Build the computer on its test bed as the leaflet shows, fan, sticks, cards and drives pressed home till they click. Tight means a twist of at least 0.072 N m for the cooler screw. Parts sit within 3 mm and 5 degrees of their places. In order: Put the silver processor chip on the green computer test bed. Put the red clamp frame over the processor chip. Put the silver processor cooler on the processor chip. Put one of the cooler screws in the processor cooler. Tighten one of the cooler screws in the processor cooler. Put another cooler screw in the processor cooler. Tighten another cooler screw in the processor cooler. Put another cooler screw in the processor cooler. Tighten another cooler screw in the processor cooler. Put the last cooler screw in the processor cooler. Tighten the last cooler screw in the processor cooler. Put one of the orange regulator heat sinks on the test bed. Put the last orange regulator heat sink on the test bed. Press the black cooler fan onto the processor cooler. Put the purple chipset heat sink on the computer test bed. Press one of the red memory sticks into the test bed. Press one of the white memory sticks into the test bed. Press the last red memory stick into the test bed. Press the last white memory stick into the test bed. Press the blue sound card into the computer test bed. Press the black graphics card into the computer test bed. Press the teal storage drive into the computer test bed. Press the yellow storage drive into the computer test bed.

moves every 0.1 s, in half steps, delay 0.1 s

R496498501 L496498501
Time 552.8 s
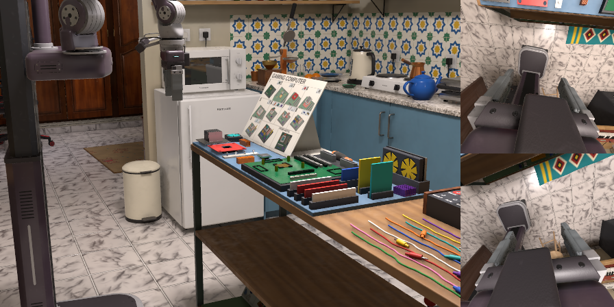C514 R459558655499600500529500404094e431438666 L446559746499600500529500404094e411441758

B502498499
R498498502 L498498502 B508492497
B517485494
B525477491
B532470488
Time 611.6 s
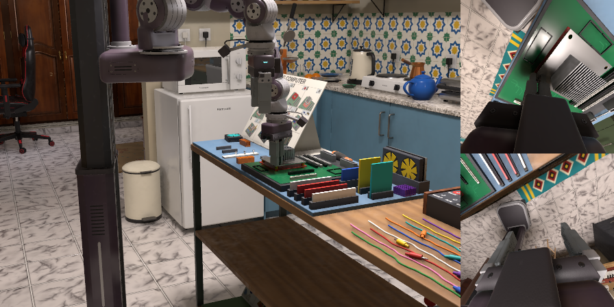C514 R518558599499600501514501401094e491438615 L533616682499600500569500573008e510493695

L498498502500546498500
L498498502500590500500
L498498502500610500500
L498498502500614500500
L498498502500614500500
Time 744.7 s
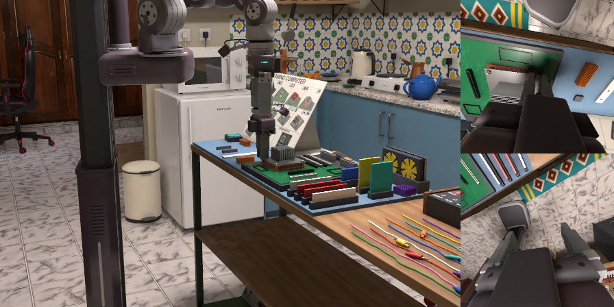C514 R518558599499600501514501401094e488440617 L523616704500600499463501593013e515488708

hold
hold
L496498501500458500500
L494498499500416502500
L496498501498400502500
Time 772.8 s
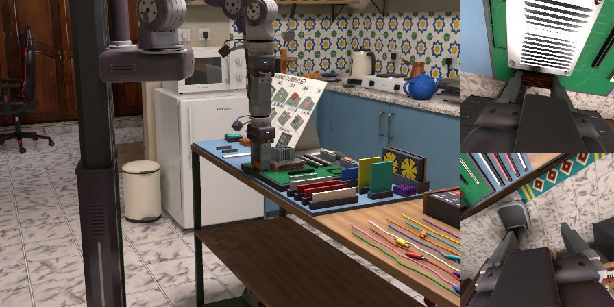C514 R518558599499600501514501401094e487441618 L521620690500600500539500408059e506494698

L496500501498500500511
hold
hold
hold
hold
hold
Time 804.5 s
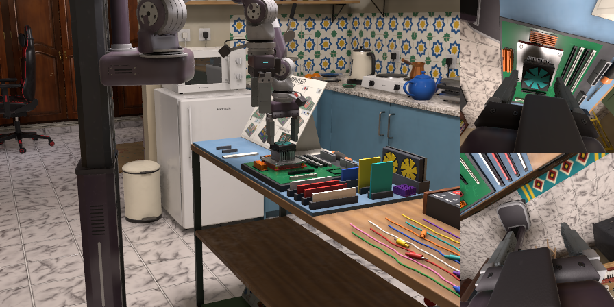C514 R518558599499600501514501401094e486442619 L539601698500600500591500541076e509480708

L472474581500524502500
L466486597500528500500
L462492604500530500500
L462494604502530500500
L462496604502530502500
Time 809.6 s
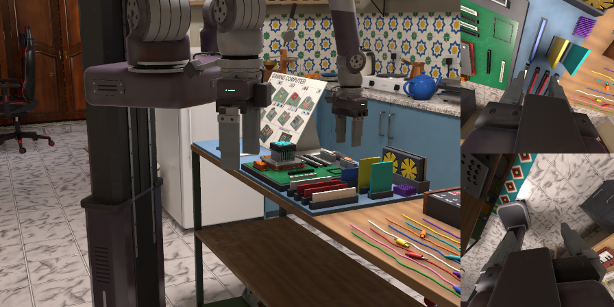C514 R505558470500600501466501406094e485442506 L583592642500600500553500415051e559468641

B515482484
hold
hold
hold
hold
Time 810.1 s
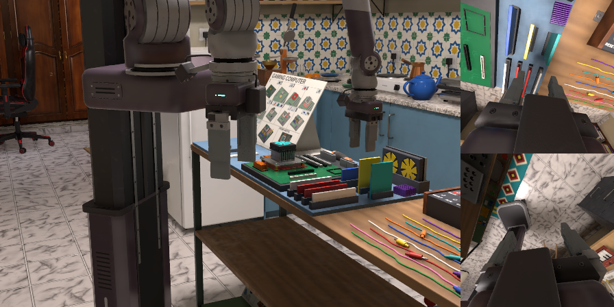C514 R502558462500600501462501407094e484442495 L588592630500600500550500413051e565468627

hold
hold
hold
hold
hold
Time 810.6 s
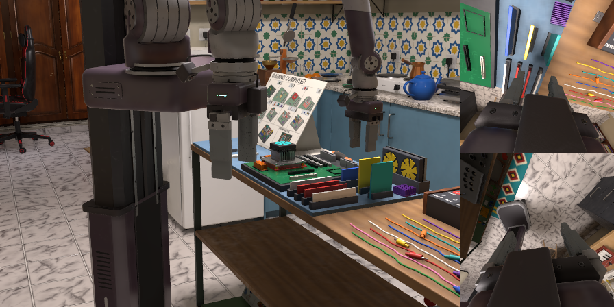C514 R503558461500600501463501407094e484442495 L588592629500600500550500413051e565468626

L525508511
L554520516
L578528521
L589534525
L589544527500500498500
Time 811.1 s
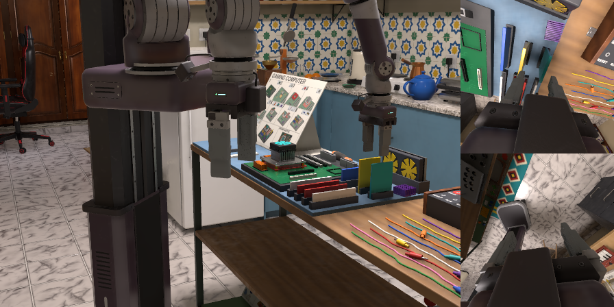C514 R503558462500600501463501407094e484442495 L601597633499600500550500413051e569475628

L579552525
L553556520
L529552511
L511530504
L502510500
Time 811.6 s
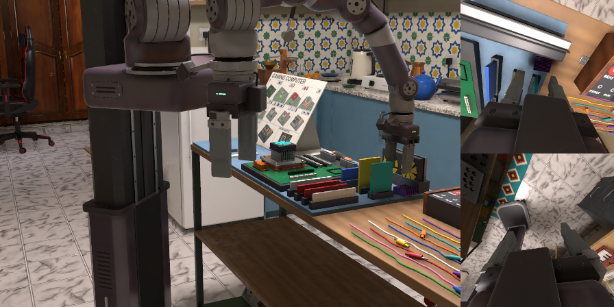C514 R503558462500600501463500407094e484442495 L616611638499600499550500413051e576495630

hold
L498498500
L500500500
L505520495
L508538488
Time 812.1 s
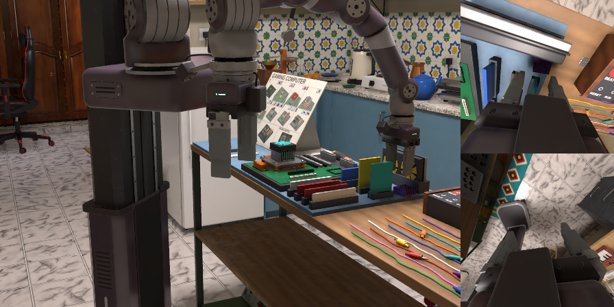C514 R503558462500600501463501407094e484442495 L616612638500600500550500413051e576497630

L506544491
L503540495
L502536498
L498532498
L498518498
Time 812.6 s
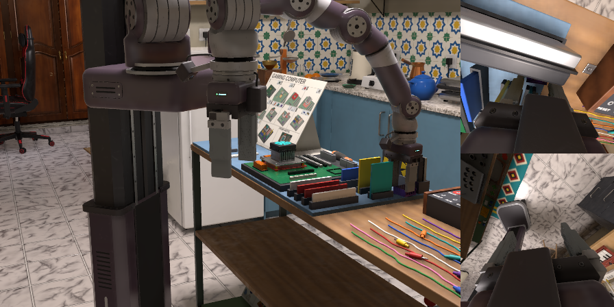C514 R503558462500600501463501407094e484442495 L618624636500600500550500413051e577509629

hold
hold
L498498500500500500494
hold
L498498500500500500494
hold
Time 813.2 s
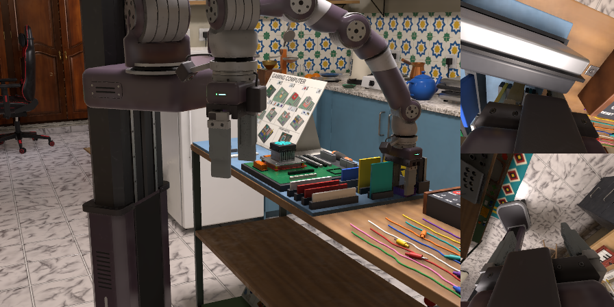C514 R503558462500600501463501407094e484442495 L618625636500600500550500413045e577512629

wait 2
L498498500500500500494
L498496500
L498484500
L498468500
L498446500
L496428499
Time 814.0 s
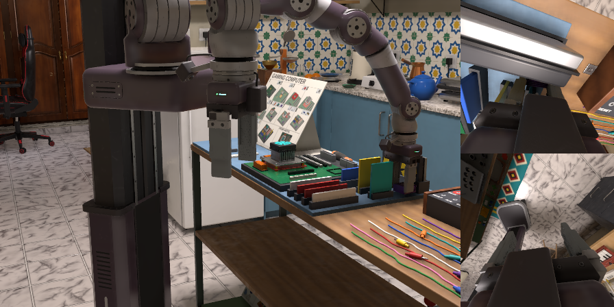C514 R503558462500600501463500407094e484442495 L618622636500600500550500413043e577508629

L496412499
L494402501
L482404514
L468416531500502500500
L449452551500504500500
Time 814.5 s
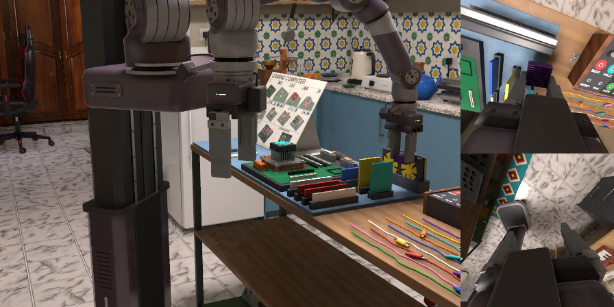C514 R503558462500600501463501407094e484442495 L617600637501600500549499413043e575486629

L433486564500504502500
L429512572500506502500
L429522572500506502500
L427526572502506502500
L428526570502506500500
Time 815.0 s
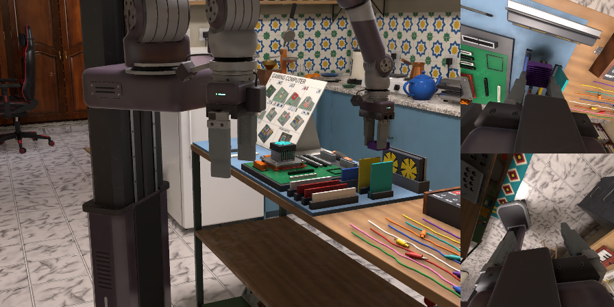C514 R503558462500600501463501407094e484442495 L601597653500600499545499411043e568478641

L428530570502506500500
L428534570
L433542564500504500500
L442552557500506500500
L462556536
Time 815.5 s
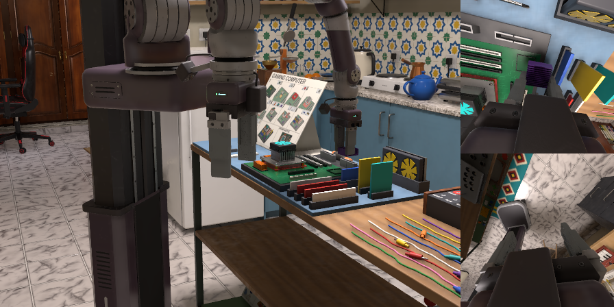C514 R503558462500600501463501407094e484442495 L583606671500600499541499409043e560484656

L481552516
L493530506
L498508500502500500500
hold
R498500498 L498498498
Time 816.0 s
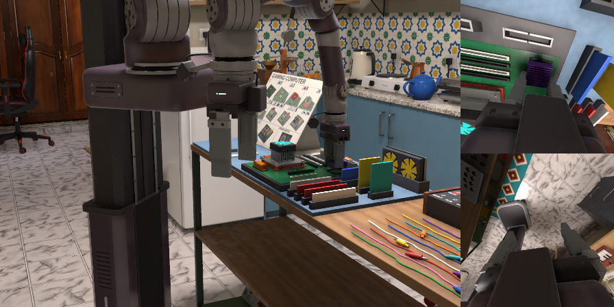C514 R503558462500600501463500407094e484442495 L578616677500600500540499408043e558493661

hold
hold
hold
L500498498
hold
hold
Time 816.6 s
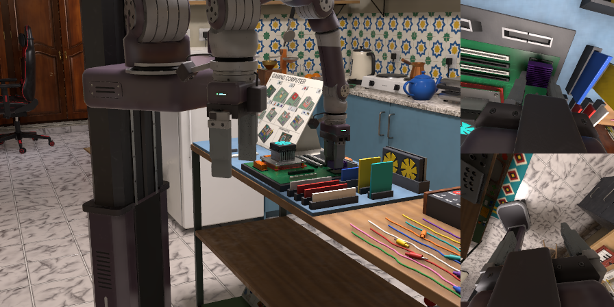C514 R503558462500600501463500407094e484443495 L578616676500600500540500408043e558493661

hold
L499500496
L499502494
L497504496
L498506498
L498506500
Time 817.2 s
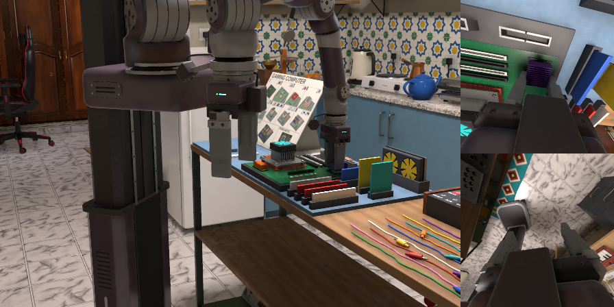C514 R503558462500600501463500407094e484443495 L578617676500600500539500408043e558494661

L500504500
L500502502
hold
L498498502
L498500502
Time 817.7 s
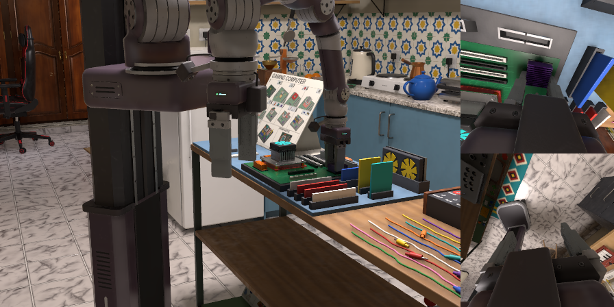C514 R503558462500600501463500407094e484443495 L578619676500600500540500408043e558495661

L498502500
L498506498
hold
hold
hold
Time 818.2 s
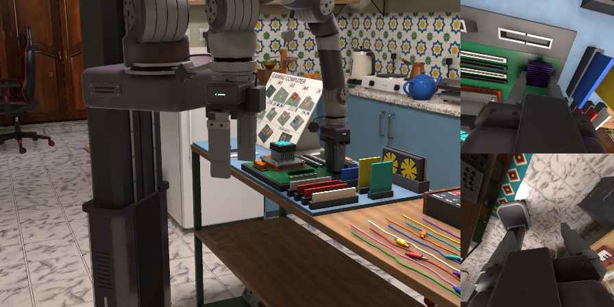C514 R503558462500600501463501407094e484443495 L578619676501600500539500408043e558496661

L495502497
L495500497
hold
L498500498
L500500498
L500500500
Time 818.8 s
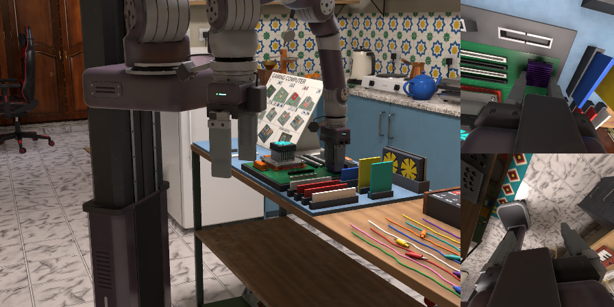C514 R503558462500600501463500407094e484443495 L578619676501600500540500408043e558495661

L498500500
L496500503
L496500501
L494500499
L495500497
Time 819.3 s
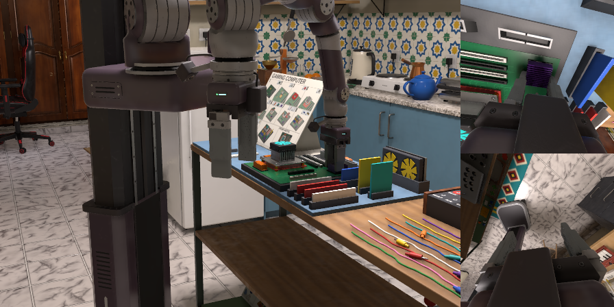C514 R503558462500600501462501407094e484443495 L578619676501600500539500408043e558495661

hold
hold
L500500500
L500502500
hold
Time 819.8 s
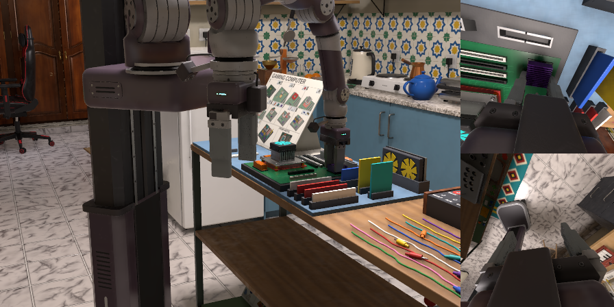C514 R503558462500600501463500407094e484443495 L578619676500600500540500408043e558496661

hold
L498500500500500500511
hold
hold
hold
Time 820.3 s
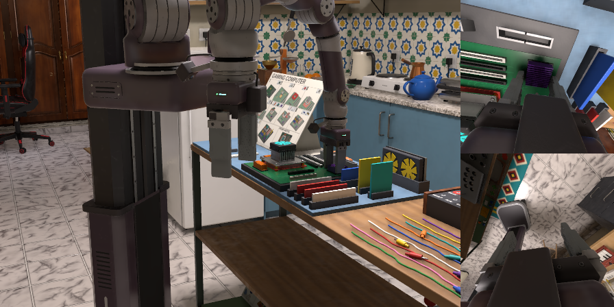C514 R503558462500600501463500407094e484443495 L578620676500600500539500408054e558497661

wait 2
L498478498
L497458495
L489454474
L477458447500500500467
L468468425
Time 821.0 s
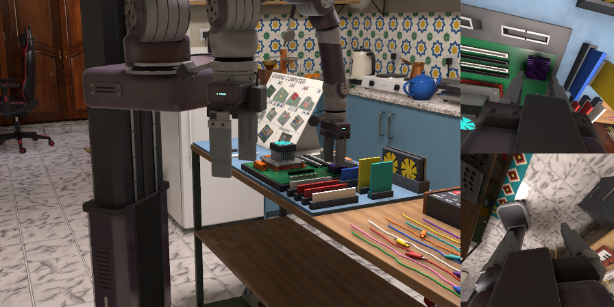C514 R503558462500600501463500407094e484443495 L577613674500600500539500408054e558490660

L461478408
L457486400
L457490399
Re500502500 L459492400e519486441
Re500502500 L460492404e520488437
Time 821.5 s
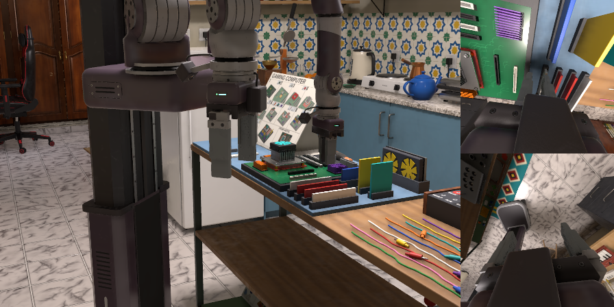C514 R503558462500600501463500407094e484443495 L567607650500600500539500408021e560480647

L465492417
L473494436
L485496464
L494498489
hold
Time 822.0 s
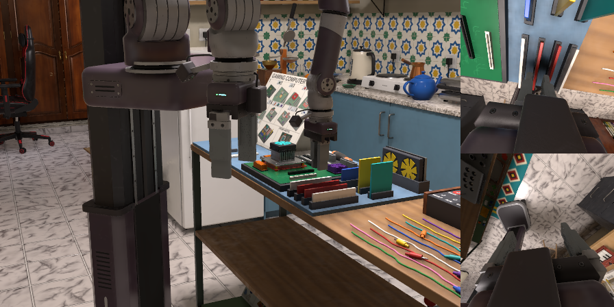C514 R503558461500600501463501407094e484443495 L559605632500600501539501408021e563478633

hold
hold
hold
L498520502
L499538504
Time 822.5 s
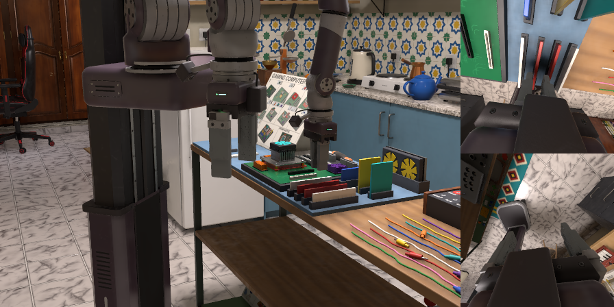C514 R503558462500600501463501407094e484443495 L559606632500600500539500408021e563478633

L499544504
L498542502
L498538500
L498530500
L498518500
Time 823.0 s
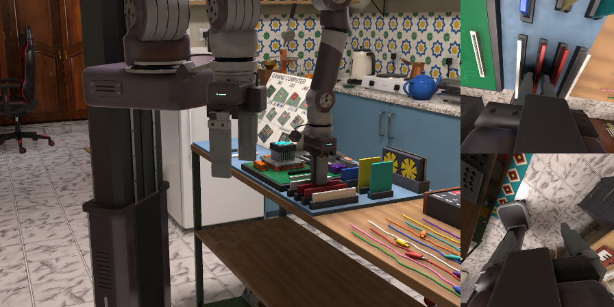C514 R503558462500600501463501407094e484443495 L559617632500600500539500408021e566489635

hold
hold
L498498500500500500479
hold
hold
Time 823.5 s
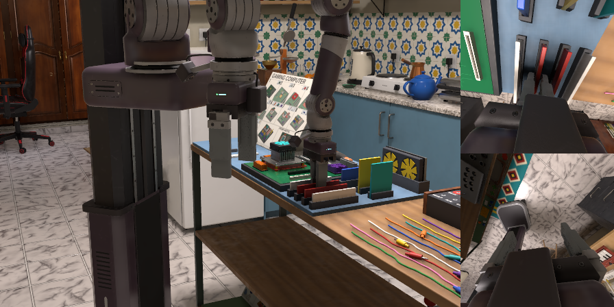C514 R503558462500600501463501407094e484443495 L559619632500600500539500408006e566492635

hold
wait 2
L498488500
L498476500
L498468500
L498462502500498500500
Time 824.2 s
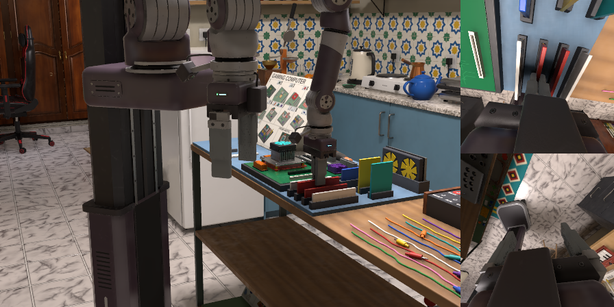C514 R503558462500600501463501407094e484443495 L559616632500600500539500408006e565489635

L497452515500490500500
L497446533500480500500
L497456564500462500500
L498470590500446500500
L498484602500438500500
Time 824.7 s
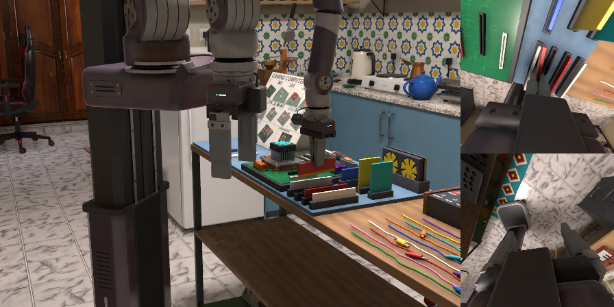C514 R503558461500600501463501407094e484443495 L559604642500600500558500419006e561477641

Re500502500 L498494602500438500500e470496575
L498498602500436500500
L498498602500436500500
L498496602500436500500
L498496602502436500500
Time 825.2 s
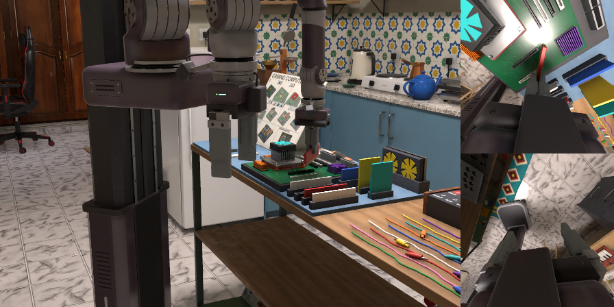C514 R503558462500600501463501407094e484443495 L559603669500600499594500465006e551476660

L497498605502436500500
L497498607502436500500
L498502602502436500500
L499510594502440500500
L498524570502456500500
